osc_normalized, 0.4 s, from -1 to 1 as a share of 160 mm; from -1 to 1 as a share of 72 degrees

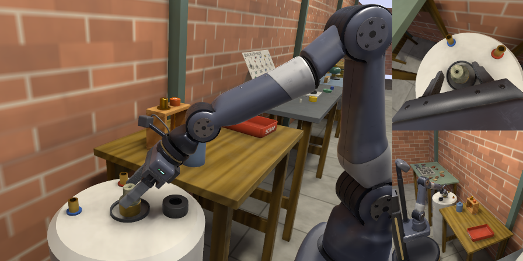R 498 325 51, 54 40 -74, 59 -80 0, 72. Base. Camera 76 725 402, 51 -79 -34, -83 -55 5

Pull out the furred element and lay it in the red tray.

[0.004, -0.001, -0.005, 0.000, 0.000, 0.000, 0.43, 0.000, 0.000, 0.000]
